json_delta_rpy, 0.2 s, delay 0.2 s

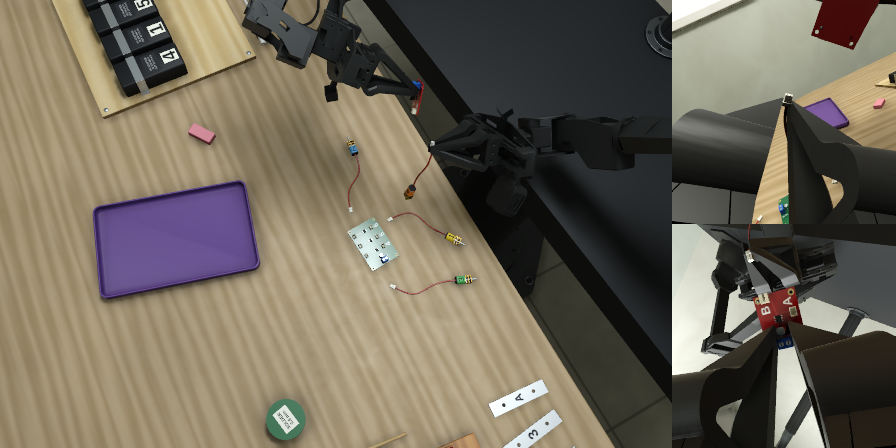R 329 -66 1017, -67 66 -35, -32 -68 -66, 9. L 326 10 961, 94 -31 16, -14 -77 -62, 5. Camera 652 231 1661, -21 -27 -94, -85 53 4

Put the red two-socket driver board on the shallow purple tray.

{"right": {"grip": 0.00}, "left": {"position": {"x": -9.0, "y": -2.5, "z": 0.6}, "rotation": {"roll": 1.6, "pitch": -1.4, "yaw": -3.1}, "grip": 0.00}}
